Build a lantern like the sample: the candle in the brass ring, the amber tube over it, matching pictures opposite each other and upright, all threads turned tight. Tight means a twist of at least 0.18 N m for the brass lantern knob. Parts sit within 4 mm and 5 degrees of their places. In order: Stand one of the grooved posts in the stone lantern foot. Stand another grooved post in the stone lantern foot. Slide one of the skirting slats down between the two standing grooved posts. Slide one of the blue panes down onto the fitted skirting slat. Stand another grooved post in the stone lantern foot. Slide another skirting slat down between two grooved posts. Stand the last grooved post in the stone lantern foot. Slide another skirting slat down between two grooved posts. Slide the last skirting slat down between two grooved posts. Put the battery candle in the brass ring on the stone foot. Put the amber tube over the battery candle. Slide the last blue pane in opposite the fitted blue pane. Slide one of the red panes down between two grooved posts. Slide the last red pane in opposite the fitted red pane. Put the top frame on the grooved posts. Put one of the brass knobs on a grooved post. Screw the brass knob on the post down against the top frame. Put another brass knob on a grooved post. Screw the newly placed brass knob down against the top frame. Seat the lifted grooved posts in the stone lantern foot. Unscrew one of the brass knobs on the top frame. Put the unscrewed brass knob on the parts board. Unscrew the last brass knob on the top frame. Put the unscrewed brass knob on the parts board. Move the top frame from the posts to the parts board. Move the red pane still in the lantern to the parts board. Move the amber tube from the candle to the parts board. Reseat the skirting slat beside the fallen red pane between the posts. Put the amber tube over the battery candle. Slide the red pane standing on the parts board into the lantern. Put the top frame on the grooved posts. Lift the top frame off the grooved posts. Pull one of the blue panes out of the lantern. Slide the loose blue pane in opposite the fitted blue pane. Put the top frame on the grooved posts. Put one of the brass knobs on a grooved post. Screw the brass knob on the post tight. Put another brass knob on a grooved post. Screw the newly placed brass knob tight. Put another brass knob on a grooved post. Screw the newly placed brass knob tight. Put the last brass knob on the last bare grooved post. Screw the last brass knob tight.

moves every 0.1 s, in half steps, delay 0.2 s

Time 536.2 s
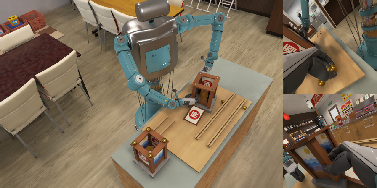C547 R568794511546534582587501451019t515529624i521562625m504563626e469737497 L597818572500600500563500578017t515468624i524436625m507437625e628715633

L499514502
Lt502488497i499508498m500504499
L500500500t501496499i499503499m500502499
Lt500501500i500499500m500499500
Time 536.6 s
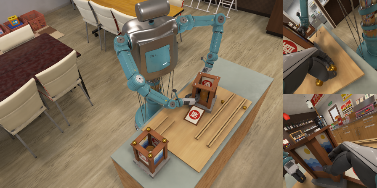C547 R568794511546534582587501451019t516529624i521562625m504563626e469737497 L597820572500600500563500578017t515468624i524436625m507437625e628717632

Lt500501500i500499500m500499500
Lt500502500i500498500m500498500
Lt500502500i500498500m500498500
Lt500507500i500494500m500494500
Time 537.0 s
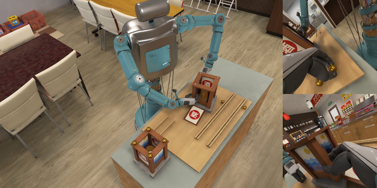C547 R568794511546534582587501451019t516529624i521562625m504563626e469737497 L597820572500600500563500578020t516470624i524434626m507435625e628717632

Lt500509500i500493500
Lt499509500i500495500
Lt499507500
Lt500501500
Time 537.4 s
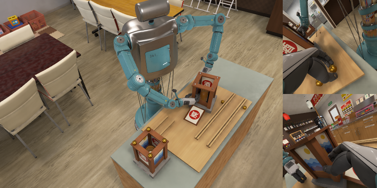C547 R568794511546534582587501451019t515529624i521562625m504563626e469737497 L597820572500600500563500578033t516477624i524428625m507430625e628717632

Lt500498500
Li500501500
Lt500495500i499503500m499502500
Lt501491499i499505499m499504499
Rt503515496i500490497m500495498 Lt501490498i499505499m500505499
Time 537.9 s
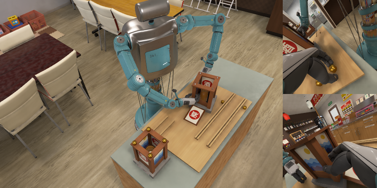C547 R568794511546534582587501451019t515529624i521562625m504563626e469737497 L597820572500600500563500578036t515479624i524428625m507429625e628717632

Rt501505499i500497499m500498499 Lt500494499m500502499
R500500500t500499500i500501500m500501500 Lt499506501i501497501m500496501
Rt500499500
Rt500499500i500502500m500502500
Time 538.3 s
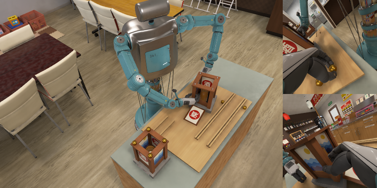C547 R568794511546534582587501451020t516528625i521562625m504564626e469737497 L597820572500600500563500578023t516470623i523433625m506433624e628717632

Rt500498500i500502500m500503500 Li500498500
Rt500495500i500507500m500506500 Lt500502500
Rt500490500i500512500m500510500 Lt500502500
hold
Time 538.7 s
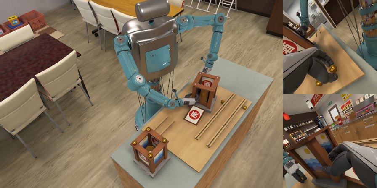C547 R568794511546534582587501451025t515526625i521565626m504567626e469737497 L597820572500600500563500578033t515477624i524429625m506429625e628717632

hold
Rt500498500 Lt501501500
hold
R498498495t500506500i500496500m500496500 L500492500
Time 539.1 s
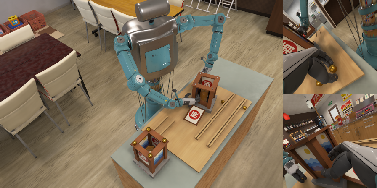C547 R568794511546534582587501451044t515517625i521576626m504576626e469737497 L597820572500600500563500578035t515478624i524428625m506429625e628717632

R489492479t500508500i500490500m500490500 L501464498500498500500t500499500m501500500
R479484462t500498500i500501500m500502500 L505434493500492500500
R474478456 L514416482500480500500
R476470458495500502500 L522412472500470500500
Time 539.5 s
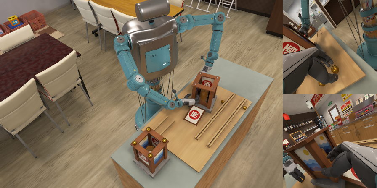C547 R567793509546534582587501451036t515521625i521573626m504572626e469736497 L597817572500600500562500578035t515479624i524428625m506429625e628715634

R486446475484500509500 L525412465500464500500m499500500
R495422490473500513500i500501500 L525412465500462500500
R498410499467500517500 L527412465499460502500
R494410504467500519500 L526412467499462502500
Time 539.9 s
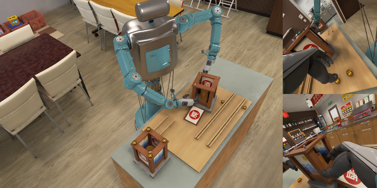C547 R562784501545542579587501451046t515516625i521577626m504577626e464728492 L602796565501600500543500590034t515478624i524428625m507429625e624709644

R489414506467500519500 L527412465502462501500
R477424508467500517500 L527412465502462501500e497504507
R460440510466498517500 L525412465500462500500
R451456515465498518500 L524412466498462499500
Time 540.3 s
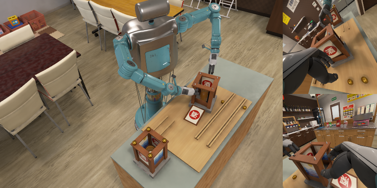C547 R560766501538565565587500450046t515516625i521577626m504577626e461701488 L608777558500600501516499599034t515478624i524428625m506429625e622706649

R466468525467500519500 L524414466500462500500
R490476537467500519500 L527414465499462502500
R519482544467498519500 L528414466499462502500
R540484550467498519500 L528414466500464500500
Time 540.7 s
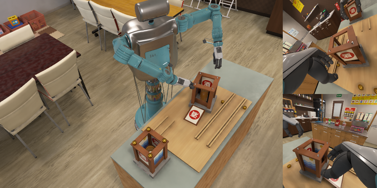C547 R552758505528584546587499450046t515516625i521577626m504577626e459678494 L613758551500600500488500599034t515478624i524428625m506429625e623707647

R557486557465500518500 L523422468500468500500
R562488556467500517500e612442626 L518436475500472500500
R550492543476500512500e583466606 L510464487500484500500
R534496528484500509500e555484580
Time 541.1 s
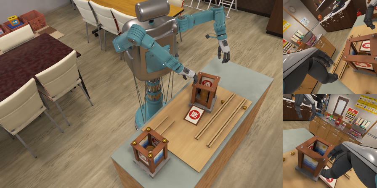C547 R560755515515596524587498451046t515516625i521577626m504577626e478660511 L618741544499600500464500593034t515478624i524428625m506429625e627705638

R526496521487500506500e542490568
R528496522487500506500e538494567 L500500500
R530494522488500504500e527502536
R531506525487500506500e518518498
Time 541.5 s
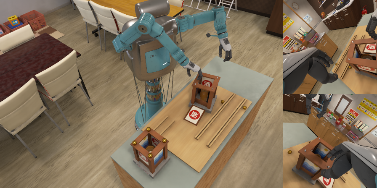C547 R568754520509599511587497451046t515516625i521577626m504577626e492655531 L619738543499600500459500591034t515478624i524428625m506429625e628705635

R532526528486500509500e521540468
R527530525487500510500e521546463
R515514512e511526478
hold
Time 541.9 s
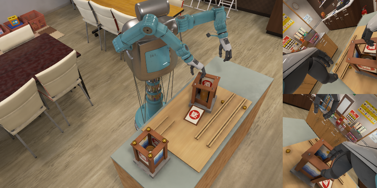C547 R574757526503600501587498451046t515516625i521577626m504577626e497659534 L619738543500600500459500591034t515478624i524428625m506429625e628705635

R500498500
R500500500
hold
hold
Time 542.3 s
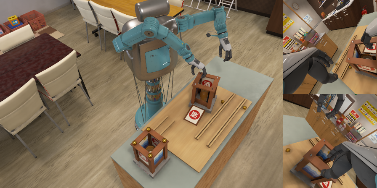C547 R575758526502600499587498451046t515516625i521577626m504577626e499662531 L619738543500600500459500591034t515478624i524428625m506429625e628705635

hold
R498518499e504516484
R499536497e506534468
R501542498e506542462
R501536498e505540465
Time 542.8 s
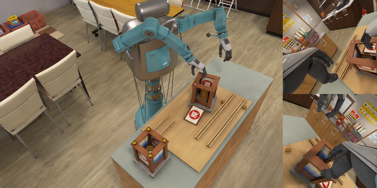C547 R575759526502600499587497451046t515516625i521577626m504577626e499663530 L619738543500600500459500591034t515478624i524428625m506429625e628705635

R500522500498502499500e502526477
Re501510492
R500500500500500500500
R500500500
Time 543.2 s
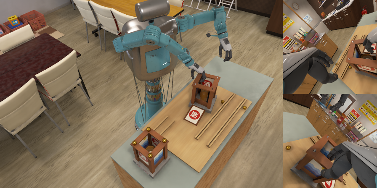C547 R575767526502600499587497451046t515516625i521577626m504577626e500671523 L619738543499600500459500591034t515478624i524428625m506429625e628705635

Rt500506500i500495500m500494500
hold
Ri500494500m500494500
Rt500505500i500494500m500494500
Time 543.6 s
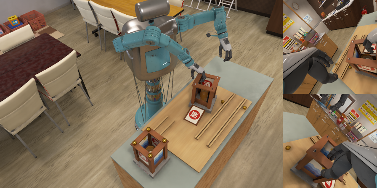C547 R575767526502600499587497451044t515517625i521576626m504576626e500671523 L619738543499600500459500591034t515478624i524428625m506429625e628705635

Rt500505500i500494500m500494500
Rt500505500i500494500m500494500
Rt500501499i500499499m500498499
Rt500511497i500494498m500496498
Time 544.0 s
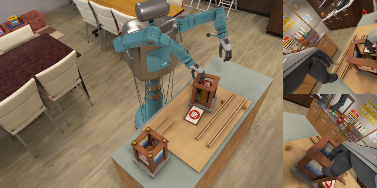C547 R575767526502600499587497451030t515523625i521569626m504568626e500671523 L619738543499600500459500591034t515478624i524428625m506429625e628705635

Rt501521494i500488496m500493497
Rt502528491i499483495m500491496
Rt503526492
Rm501490497
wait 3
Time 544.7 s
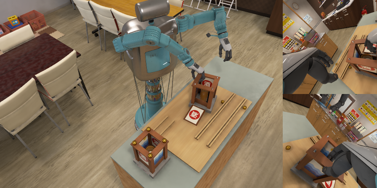C547 R575767526502600499587497451027t515525624i521566625m504567626e500671523 L619738543499600500460500591034t515478624i524428625m506429625e628705635

R500488500
R500478500e490492494
R500474500e485494488
R500472500e484496485
R500464500e481494482
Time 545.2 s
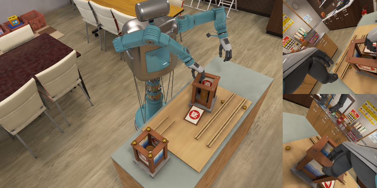C547 R575765526502600499587497451027t515525624i521566625m504567626e499670522 L619738543499600500460500591034t515478624i524428625m506429625e628705635

R500460500e479494481
R500474500e487496489
R500490500e495498496
hold
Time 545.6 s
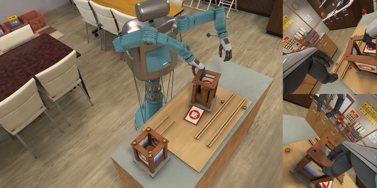C547 R575757526502600499587497451027t516525624i521566625m504567626e495669519 L619738543499600500460500591034t515478624i524428625m506429625e628705635

hold
hold
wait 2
R481494473498502499500e474508468
R461488442498504499500e446518436
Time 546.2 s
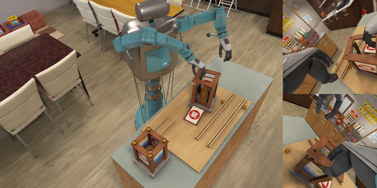C547 R575756526502600499587497451027t516525624i521566625m504567626e494669518 L619738543499600500460500591034t515478624i524428625m506429625e628705635

R445486420501506498500e423528418
R439488414501506498500e420532425
R440490412500506500500e416534435
R440492412500506500500
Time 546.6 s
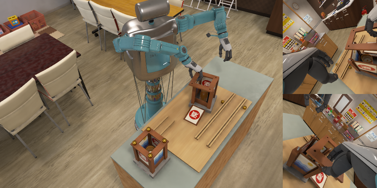C547 R566754513503600499585497448027t516525624i521566625m504567626e485672507 L619738543499600500460500591034t515478624i524428625m506429625e628705635

R438494411500508500500
R438496411498506499500
R438500411498506499500
R440504412500508500500e437506486
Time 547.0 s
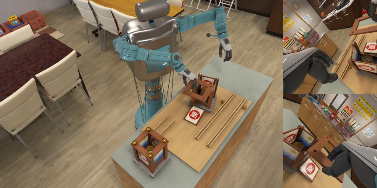C547 R553753495503600498583496444027t516525624i521566625m504567626e467677496 L619738543499600500460500591034t515478624i524428625m506429625e628705635

R442514413499508502500e447512488
R443526415497508501500e451520487
R445544420498508499500e460530487
R449556426498508499500e463542485
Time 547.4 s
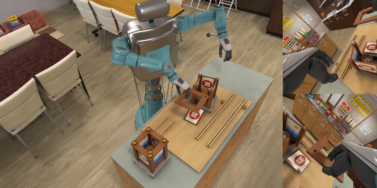C547 R541755476503600498580496440026t516525624i521566625m504567626e453679492 L619738543499600500460500591034t515478624i524428625m506429625e628705635

R455570435500508500500e471562482
R462582444500508500500e476570484 Le500500500
R469590453498508499500e490568487
R474596462498508499500e497570490
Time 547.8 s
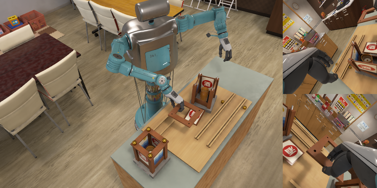C547 R530768461503600497576496435026t516525624i521566625m504567626e445688489 L619738543499600500460500591034t515478624i524428625m506429625e628705635

R476600467498506499500e502566494
R478602470498506499500
R481600471498506499500
R481598471498508499500
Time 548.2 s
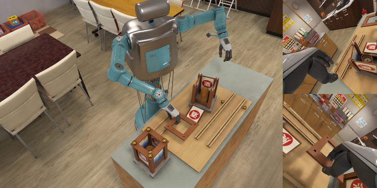C547 R524789453503600496573496432026t516525624i521566625m504567626e444703487 L619738543500600500460500591034t515478624i524428625m506429625e628705635

R485588477
R491578486499504497500
R495568491
R497556497
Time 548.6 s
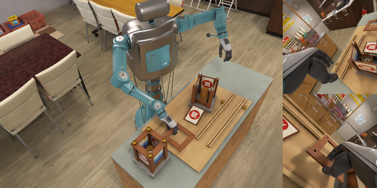C547 R521809447503600496570495429026t516525624i521566625m504567626e447718488 L619738543499600500459500591034t515478624i524428625m506429625e628705635

R501532498500500500500
Rt501526492i500484495m500490496
R500500500
hold
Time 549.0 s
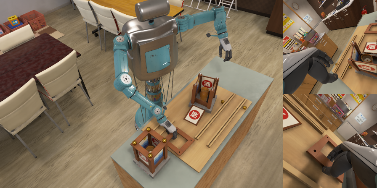C547 R520819446503600496569495428026t516525624i521566625m504567626e449728490 L619738543499600500459500591034t515478624i524428625m506429625e628705635

hold
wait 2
R502506501500502500500
R502512501503504499500e510504502
R502510501
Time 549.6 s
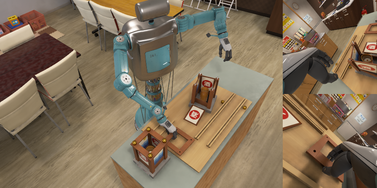C547 R520819446503600496569495428026t515525624i521566625m504567626e449728490 L619738543499600500460500591034t515478624i524428625m506429625e628705635

R500504500t502520495i499488497m500493497
Rt501507499i500496499m500497499
Rt501500500i500501500m500501500
Rt500499500i500501500m500501500
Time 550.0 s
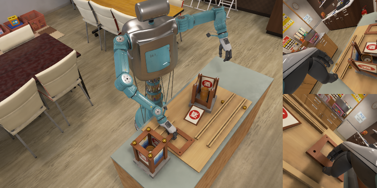C547 R521820447504600497568496427027t515525624i521567625m504567626e451728490 L619738543499600500460500591034t515478624i524428625m506429625e628705635

Rt500498500i500501500m500501500
Rt500497500i500502500m500502500
Rt501493500i500505499m500506499
R499504502t501488500i500511499m500511499
Rt501487500i500508500m500508499
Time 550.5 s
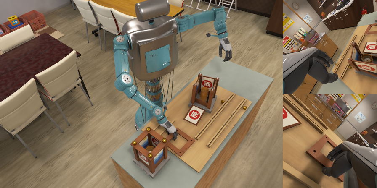C547 R521820447504600497568495427031t514524624i521569626m504570626e451728490 L619738543499600500459500591034t515478624i524428625m506429625e628705635

Rt501488500m500504500
Rt501491500
hold
hold
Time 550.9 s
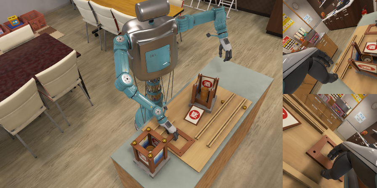C547 R521820447504600497568495427049t515515624i521579625m504579625e451728490 L619738543499600500459500591034t515478624i524428625m506429625e628705635

Rt500496501
Rt500497501
Rt500498501
hold
R497500501t499499500
R497474501
R493440502t499500500
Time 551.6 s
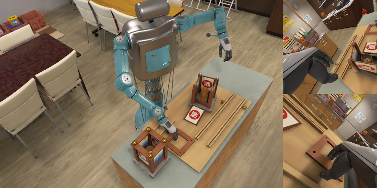C547 R521820447504600497568495427052t516512625i521579625m504579625e451728490 L619738543499600500459500591034t515478624i524428625m506429625e628705635

R470420510500504500500t500503500
R445418519502508501500t500504500e424438492
R431420522502510501500e412438500
R428422525502510501500e415440508
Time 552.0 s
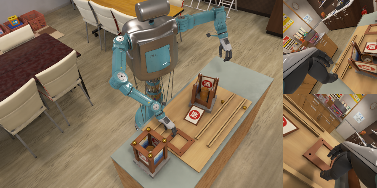C547 R516808448503600497567495426051t515513625i521579625m504579625e444721488 L619738543499600500460500591034t515478624i524428625m506429625e628705635

R430422526502510501500
R428420525501510503500
R427424527503510503500
R428424525504510501500
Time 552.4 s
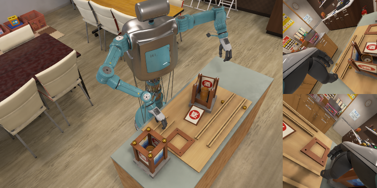C547 R502790453503600497561496421049t515515625i521579625m504579625e426708490 L619738543499600500460500591034t515478624i524428625m506429625e628704635

R428422525504510501500e413474545
R428422525503510503500
R428422525501510503500
R428420525502510501500
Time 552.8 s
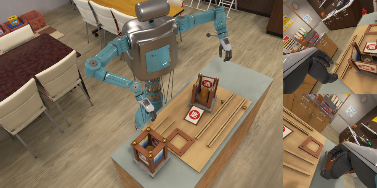C547 R486774459502600498555497416049t515515625i521579625m504579625e408701498 L619738543499600500460500591034t515478624i524428625m506429625e628705635

R426420525504512501500
R426422525503512503500
R428422525503510503500
R430424524501510503500
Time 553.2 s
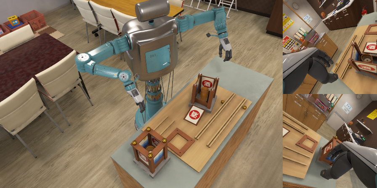C547 R471757464501600499548498412049t515515625i521579625m504579625e392700510 L619738543499600500460500591034t515478624i524428625m506429625e628705635

R437432523502508501500
R448444518504508501500
R470468510
hold
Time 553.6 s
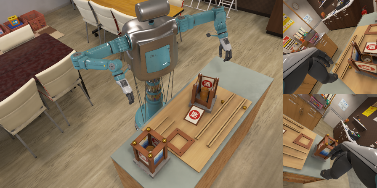C547 R457741469501600499542499409049t515515625i521579625m504579625e382704523 L619738543499600500460500591034t515478624i524428625m506429625e628705635

hold
R501500498
B500500501
B500500509
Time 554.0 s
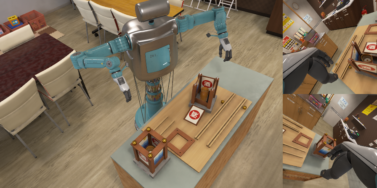C547 R455739470500600500541500409049t515515625i521579625m504579625e380705525 L619738543499600500459500591034t515478624i524428625m506429625e628705635

R500500500 B500500524
B500500540
B500500554
B500499563
